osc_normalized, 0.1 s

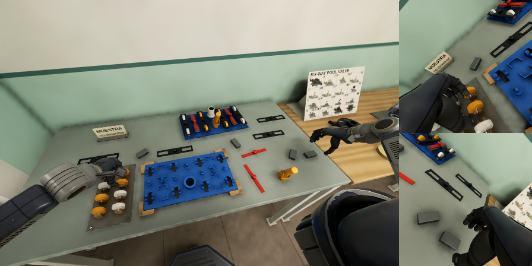R 410 -654 921, 0 0 -100, 100 4 0, 61, tips 15 9 124, 21 85 125, 4 85 125, -12 86 122, -27 87 109. L 446 227 927, 0 0 -100, -100 4 0, 40, tips 15 -20 125, 21 -74 126, 4 -74 125, -12 -75 122, -27 -77 109. Base. Head -13 46. Camera 114 -16 1458, 67 -16 -72, -22 -97 0

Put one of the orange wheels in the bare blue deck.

[0.000, 0.000, 0.000, 0.000, 0.000, 0.000, -0.28, 0.000, 0.000, 0.000, 0.000, 0.000, 0.000, 0.000, 0.000, 0.000, 0.000, 0.000, 0.000, 0.000, 0.000, 0.000, 0.000, 0.000, 0.000, 0.000, 0.000, 0.000, 0.17, 0.000, 0.000, 0.000, 0.000, 0.000, 0.000, 0.000, 0.000, 0.000, 0.000, 0.000, 0.000, 0.000, 0.000, 0.000, 0.025, 0.019, -0.010, 0.000, 0.000]
